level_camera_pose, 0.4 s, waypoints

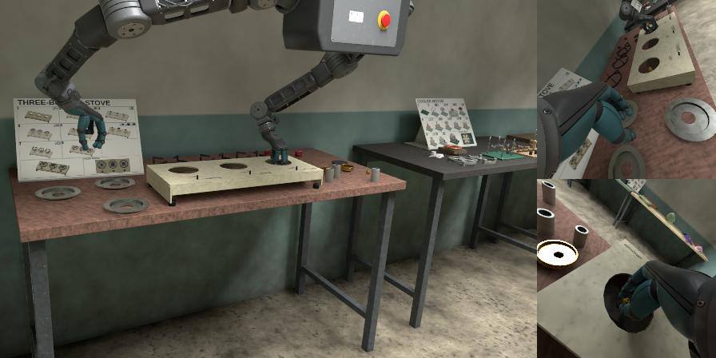R 63 435 1713, 0 100 1, 64 1 -77, 7, tips 15 34 124, 25 56 126, 6 57 125, -10 40 62. L -513 312 1360, 1 100 0, -47 0 -88, 27, tips 15 -26 125, 24 -68 125, 6 -68 125, -10 -40 66. Base. Camera 490, 2 27 96, 100 -6 0
R516609678500600501564501423007t500500500i500500500m500500500r500500500 L372578590501600500453500412027t500500500i500500500m500500500r500500500 B500500500

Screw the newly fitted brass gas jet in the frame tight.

R516609678500600501489501401000t502512496i498493497m499494497r500501496
